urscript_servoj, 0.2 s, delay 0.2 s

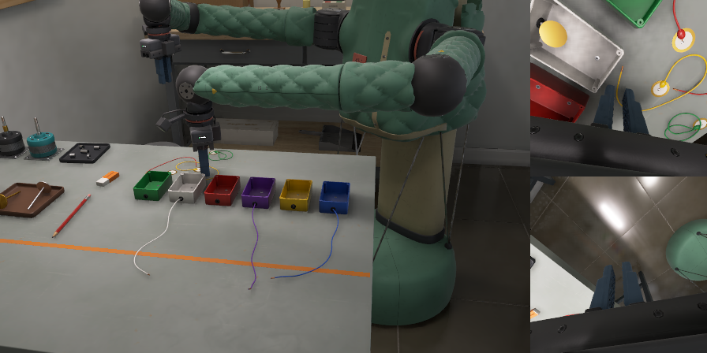R joints 95 59 -78 112 98 -103 134, 703 -314 145, 0 0 -100, -98 -18 -1, 12. L joints 99 32 -98 94 97 -86 -146, 824 73 27, 0 0 -100, -46 -89 0, 13. Torso joints 455. Camera 1377 1035 569, -54 -71 -46, -78 62 -4
servoj([1.6516, 1.0255, -1.3642, 1.9544, 1.7062, -1.7991, 2.3368]) # right
rq_move(227) # right
servoj([1.7239, 0.5532, -1.7102, 1.6433, 1.6868, -1.4987, -2.5474]) # left
rq_move(225) # left
set_torso([0.455])

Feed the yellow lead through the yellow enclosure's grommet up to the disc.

servoj([1.6521, 1.0256, -1.3638, 1.9557, 1.7065, -1.7995, 2.3381]) # right
servoj([1.7054, 0.5461, -1.7134, 1.6358, 1.6688, -1.4855, -2.5460]) # left
